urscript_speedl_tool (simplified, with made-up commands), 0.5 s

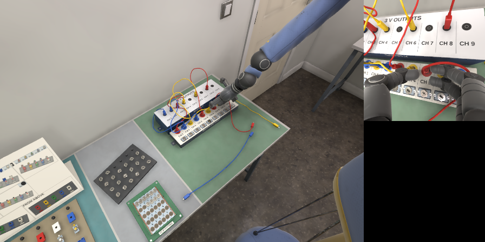R 153 851 780, -46 86 22, 73 22 65, 21, tips 0 -22 158, 15 21 160, -15 21 160. Base. Camera 921, -3 79 62, 100 4 0

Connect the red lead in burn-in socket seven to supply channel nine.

speedl(in_tool([-0.040, -0.009, -0.106, -0.16, 0.00, -0.46]), a=5)
rq_move(219)
set_thumb([0.000, -0.003, 0.000])
set_index([0.000, 0.000, 0.000])
set_middle([0.000, 0.000, 0.000])
set_base([0.000, 0.000, 0.000])
